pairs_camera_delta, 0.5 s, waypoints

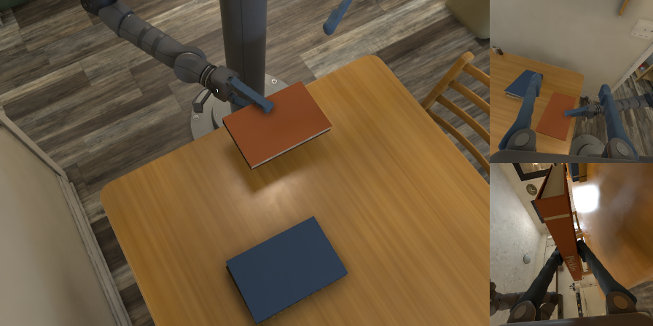R 56 -138 1117, 82 52 -23, 1 39 92, 24. L 112 -299 814, -70 70 14, -63 -70 33, 124. Camera 1806, -3 -41 -91

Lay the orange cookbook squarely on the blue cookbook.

R: position x=-7 y=+171 z=-109 rotation rx=-0.3 ry=-0.3 rz=+1.6 grip=-24 | L: position x=+0 y=+0 z=+0 rotation rx=+0.0 ry=+0.0 rz=+0.1
